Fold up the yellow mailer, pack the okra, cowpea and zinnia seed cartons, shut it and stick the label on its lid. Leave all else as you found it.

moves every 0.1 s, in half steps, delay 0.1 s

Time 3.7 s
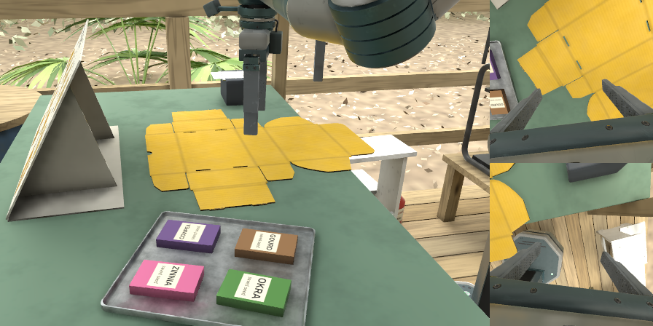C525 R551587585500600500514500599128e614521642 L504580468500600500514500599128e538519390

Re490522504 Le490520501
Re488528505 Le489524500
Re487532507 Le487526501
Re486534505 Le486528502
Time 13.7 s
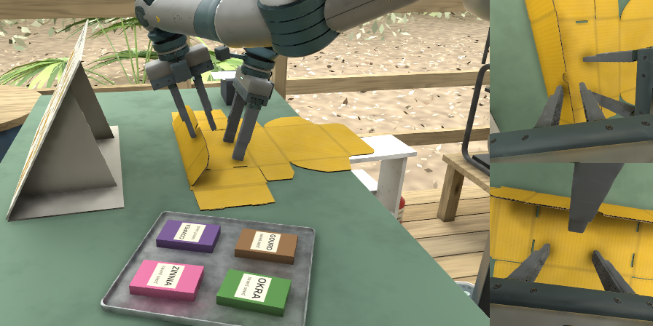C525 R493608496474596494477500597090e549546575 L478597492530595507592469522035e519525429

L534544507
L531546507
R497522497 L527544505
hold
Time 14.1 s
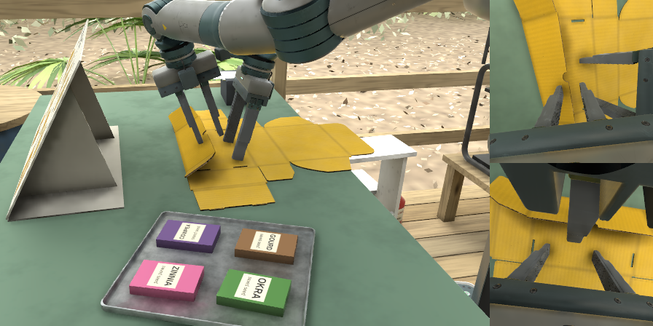C525 R493608496474596494477500597090e549546575 L481600493530595508592469522036e520527427

hold
L524538505
L521530505
L510504502
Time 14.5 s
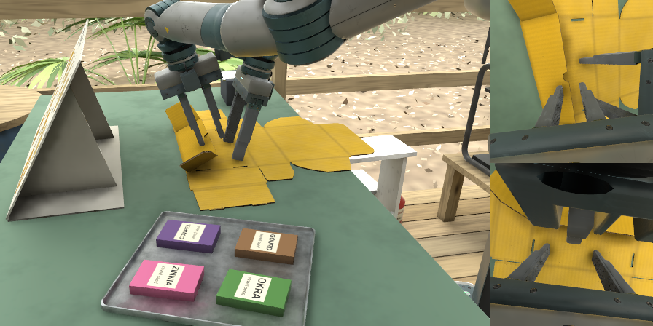C525 R493608496474596494477500597090e549546575 L482601493530595507593469522035e520528428

L489470497500502497500
L465452492498500507500
L443450485495500518500
L433466483495500527500
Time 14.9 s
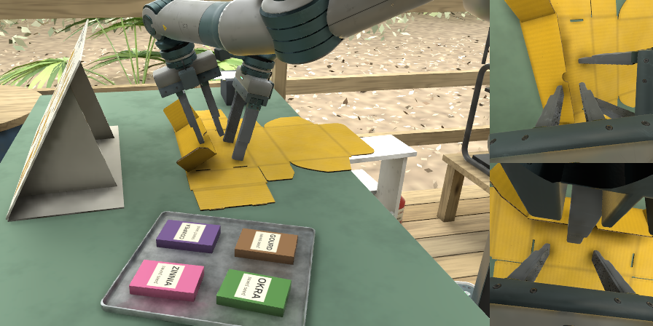C525 R493608496474596494477500597090e549546575 L481598493530595507593469522034e519526428

L434484482493500528500
L450494487495500527500
L465490492495500521500
L483460497497500514500
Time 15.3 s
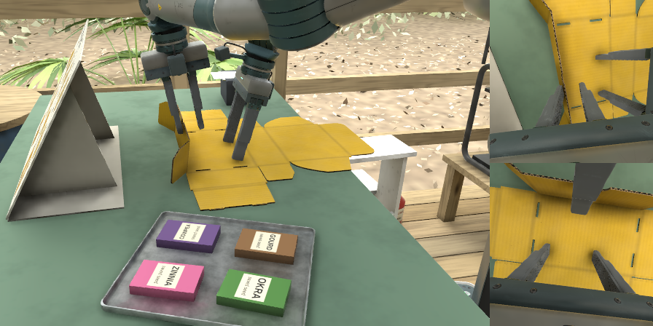C525 R493608496474596494477500597090e549546575 L470594490515599503596485523034e518522426

L493430498
L499436499
L501464499
hold
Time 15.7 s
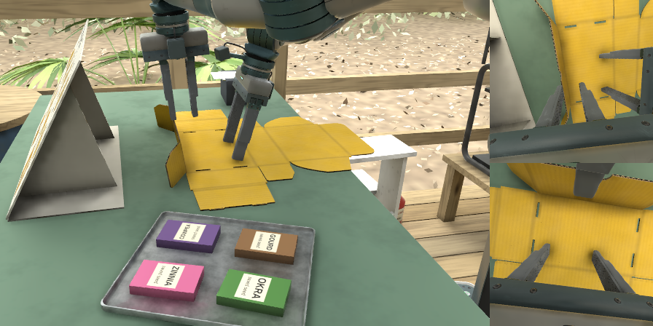C525 R493608496474596494477500597090e549546575 L467585490508600502597492523034e517518423

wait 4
L499502499
hold
hold
hold
R499506499 L514500503e500496494
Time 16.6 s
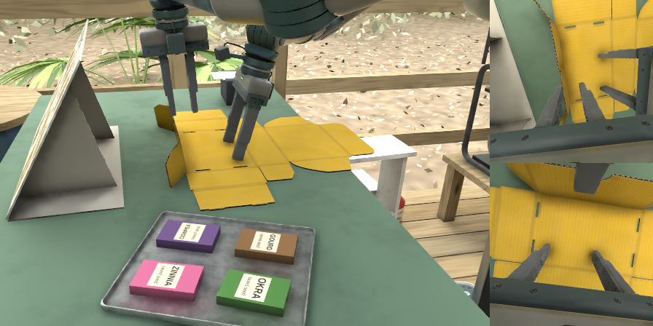C525 R493608496474596494477500597090e549546575 L467584490509600502597491523034e516518424

R501486499500498503500 L534498507
R520460501503486503500 L570496514
R547436503506470503500 L603496519502500496492
R593440509511446500500 L628506520503500489500
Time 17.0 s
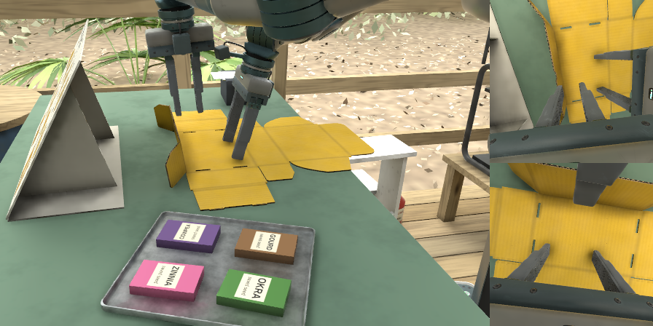C525 R493606496474596494475499597090e549546576 L472584491509600502597491523034e517518421

R631460515518426499500e498472557 L638520516504500480489
R654480518521410499500 L640536509507500472500
R661488520523404498500 L640546506507500466493
R665492521524402497500 L639550502508500462500
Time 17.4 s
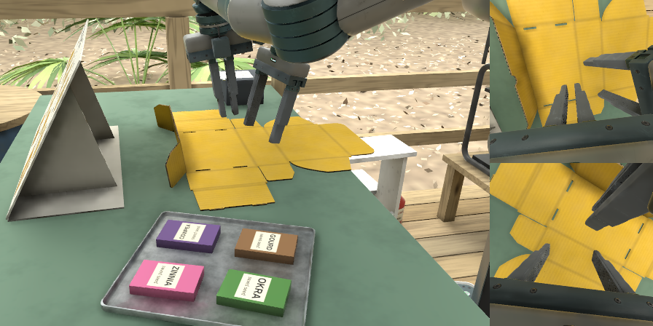C525 R512598497475596492441491580090e548541584 L494587494517598504596483523015e521525415

R666490520524400497500 L639552502510500464494e535560479
R666490520524400497500 L630558505508500468500
R665490521524402497500 L619560507505500476500
R651494521524410497500e479478481 L589554507502500485500
